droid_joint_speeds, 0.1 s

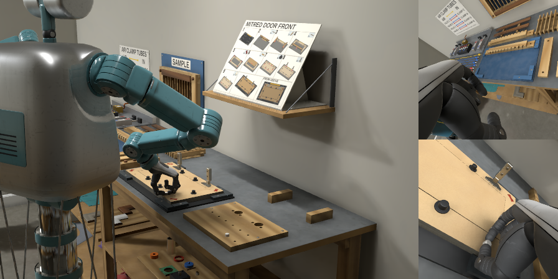R joints 54 37 -105 120 15 -101 133, 329 -191 4, 0 0 -100, 77 -64 0, 2, tips 18 34 106, 19 57 108, 6 46 63. L joints 23 80 -3 136 62 -93 62, 381 382 316, 0 0 -100, -94 -35 0, 21, tips 16 -22 106, 17 -72 108, 7 -44 74. Torso joints 422. Base. Camera -1090 -1182 656, 84 49 -25, 50 -87 0

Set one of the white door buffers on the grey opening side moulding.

[0.00, 0.00, 0.00, 0.00, 0.00, 0.00, 0.00, 0.95, 0.000, 0.000, 0.000, 0.000, 0.014, 0.001, 0.000, 0.000, 0.000, -0.02, 0.01, 0.02, 0.00, 0.00, 0.01, 0.00, 0.78, 0.000, 0.000, 0.000, 0.000, 0.000, 0.000, 0.000, 0.000, 0.000, 0.000, 0.000, 0.000, 0.00]
